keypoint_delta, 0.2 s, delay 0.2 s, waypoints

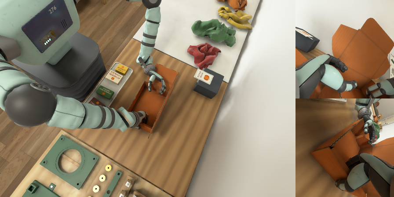R 15 751 175, 19 92 -35, 54 19 82, 25, tips 12 20 104, 18 56 105, 4 59 104. L 77 710 335, -22 8 -97, -97 12 23, 37, tips 18 -17 104, 18 -64 105, 6 -68 106. Base. Camera 780, 5 92 38, 100 -6 0

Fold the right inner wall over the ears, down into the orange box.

R489497482533512550504497512t503519496i499489497m500493499 L499509500497498501505497500t495502500i500500500m498501500 B500500500
